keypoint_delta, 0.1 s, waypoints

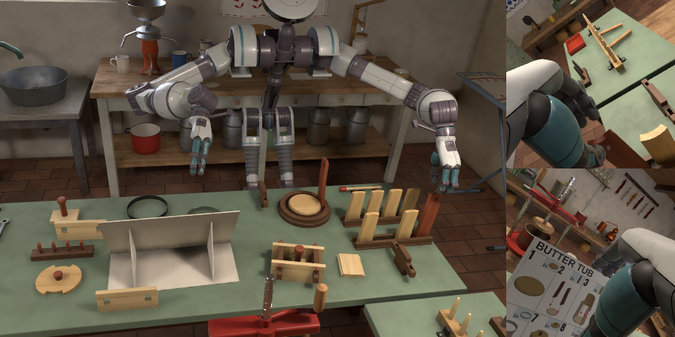R -134 808 1273, -6 91 -40, 1 -40 -92, 119, tips 21 -14 152, 30 130 154, 6 130 155. L 692 856 1300, 0 100 -4, -17 4 98, 36, tips 21 -30 153, 33 -86 155, 9 -86 155. Base. Camera 1121, 3 54 84, 100 -5 0

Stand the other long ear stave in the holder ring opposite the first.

R501500499500499501500500501t500500500m500500500 L500508500501500496499500504t500500500i500502500m500502500 B500499500
